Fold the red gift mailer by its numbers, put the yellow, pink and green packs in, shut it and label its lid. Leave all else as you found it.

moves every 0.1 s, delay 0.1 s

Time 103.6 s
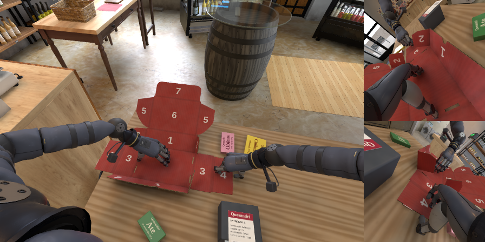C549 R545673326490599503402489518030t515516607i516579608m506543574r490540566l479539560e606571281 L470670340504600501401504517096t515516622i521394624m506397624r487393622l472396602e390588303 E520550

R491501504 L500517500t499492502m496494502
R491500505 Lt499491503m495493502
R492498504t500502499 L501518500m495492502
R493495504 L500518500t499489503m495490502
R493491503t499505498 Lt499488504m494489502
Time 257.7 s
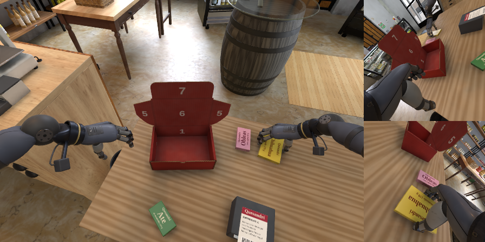C551 R596665346500600500410500543082t516501625i521598626m504598625r487597621l472595607e626581269 L446631323509599505413511452076t515499625i521408625m503408625r488407621l474410609e367577254 E500552

Rt499509500
hold
Rt499510501
Rt499511501r500498500
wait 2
R500478500
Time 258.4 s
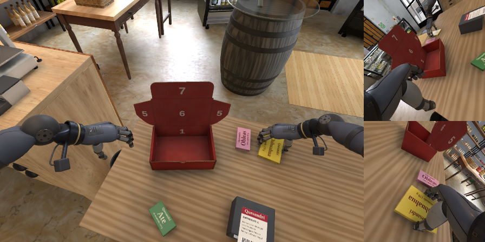C551 R596665346500600500410500543081t515501625i521596626m504597625r487596621l472594607e626581269 L446631323509599505413511452076t515499625i521408625m503408625r488407621l474410609e367577254 E500552

R500457500
R500446500
R495449498
R482460493500497500500
R467473488500494500500
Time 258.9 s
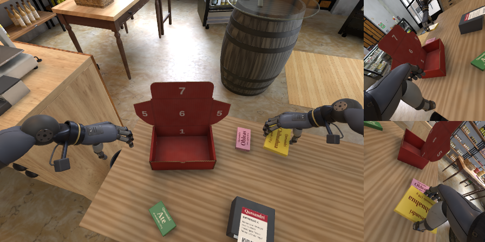C551 R594643346500600500410500543081t515501625i521596626m504597625r487596621l472594607e632569264 L446631323509599505413511452076t515499625i521408625m503408625r488407621l474410609e367577254 E500552

R458485485500492500500e501493502
R454492484499492500500t501511500r500497500
R453495483499492501500
R452496482500491501500
R452496482500491500500
